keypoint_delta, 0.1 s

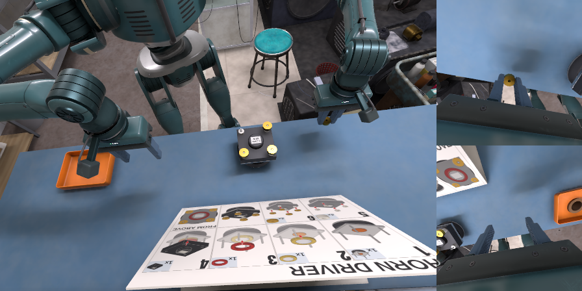R -235 424 200, -1 100 -1, -100 -1 -6, 68. L 234 524 325, 0 100 0, -100 0 -3, 22. Base. Camera 587, -12 89 45, 99 13 0

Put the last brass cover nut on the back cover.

R500500500 L458466495510499488488499512 B500500500
